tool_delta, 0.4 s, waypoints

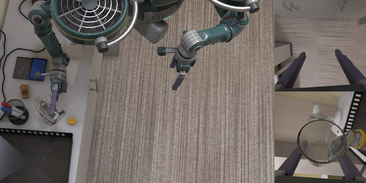R -230 1595 490, -8 6 -99, -7 100 7, 74. L 222 1404 585, -11 99 -11, -4 11 99, 80. Camera 1844, 6 94 35, 100 -6 0

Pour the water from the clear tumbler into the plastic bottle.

R502496498505500505494 L500500499
